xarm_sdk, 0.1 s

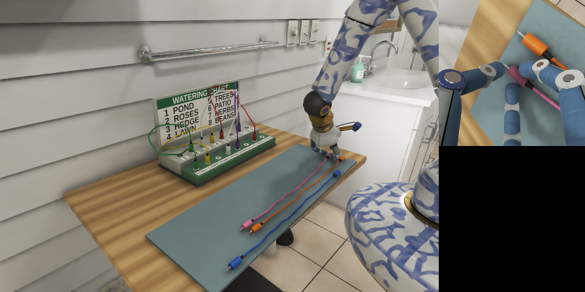R 438 -147 35, 13 -60 -79, -17 77 -61, 20, tips 0 -18 147, 16 9 147, -15 9 146. Base. Camera -53 631 446, 76 -50 -42, -56 -83 -1
arm.set_servo_cartesian([438.1, -146.8, 35.3, -142.4, 0.0, -167.7])
arm.set_gripper_position(118)
arm.move_thumb(0.0, -17.7, 146.6)
arm.move_index(15.7, 8.7, 146.5)
arm.move_middle(-15.3, 9.3, 146.3)
base.move(0.0, 0.0, 0.0)

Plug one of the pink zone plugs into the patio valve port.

arm.set_servo_cartesian([437.6, -145.5, 32.1, -142.6, -0.4, -166.2])
arm.set_gripper_position(123)
arm.move_thumb(0.0, -17.9, 146.7)
arm.move_index(16.3, 9.1, 146.5)
arm.move_middle(-15.3, 9.2, 146.8)
